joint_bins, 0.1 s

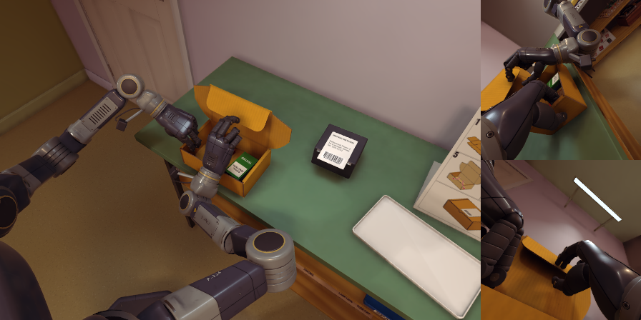R joints 12 76 -116 82 -51 -93 122, 619 3 967, 100 5 -3, 3 0 100, 24, tips 15 27 124, 24 66 125, 7 66 125, -10 41 66, -21 39 59. L joints 38 61 -51 78 89 -84 -64, 551 120 866, 21 -20 -96, -2 98 -21, 3, tips 13 -38 124, 21 -56 125, 4 -57 125, -10 -43 56, -22 -41 51. Torso joints 441. Base. Camera 174 -383 1598, 46 38 -80, 60 -80 -3

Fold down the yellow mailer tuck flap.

130 130 130 134 130 128 124 58 128 128 128 128 128 128 128 128 128 128 128 128 128 128 128 128 128 128 128 128 128 128 0 126 137 134 128 123 130 128 123 131 128 128 128 128 128 128 128 128 128 128
